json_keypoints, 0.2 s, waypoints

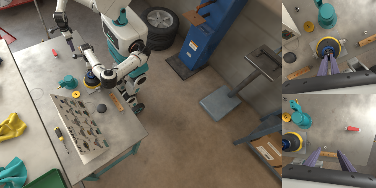R 378 -231 168, 0 0 -100, -1 -100 0, 70. L 337 38 114, 0 0 -100, -31 -95 0, 11. Base. Camera 526 801 1203, -32 -34 -88, -83 56 8
{"right": {"points": [378.5, -231.2, 288.1, 378.9, -186.2, 168.1, 378.1, -276.5, 168.2]}, "left": {"points": [337.2, 38.4, 234.0, 332.2, 23.7, 114.0, 341.7, 53.2, 114.0]}, "base": [0.0, 0.0, 0.000]}

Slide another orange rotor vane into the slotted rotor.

{"left": {"points": [337.3, 38.6, 234.0, 332.2, 23.6, 114.0, 341.9, 53.8, 114.0]}}
